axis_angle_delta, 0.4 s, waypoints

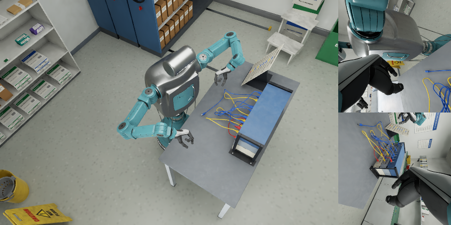R 515 -270 1190, 65 0 -76, 1 100 1, 14, tips 15 26 124, 15 68 126, 6 44 74. L 270 236 1110, 37 -43 -82, 74 68 -1, 15, tips 15 -26 124, 15 -67 125, 6 -44 75. Base. Camera 969 -637 2526, -45 26 -85, 62 78 -9

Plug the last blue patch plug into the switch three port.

right position: 0.0 0.0 0.0; gripper: 1.5; thumb: 0.0 0.0 0.0; index: 0.0 0.0 0.0; middle: 0.0 0.0 0.0
left position: -2.4 -8.1 -7.1; rotation: 0.11 0.06 -0.99 26.4; gripper: 1.5; thumb: 0.0 0.0 0.0; index: 0.0 0.0 0.0; middle: 0.0 0.0 0.0
base: 0.0 0.0 0.0
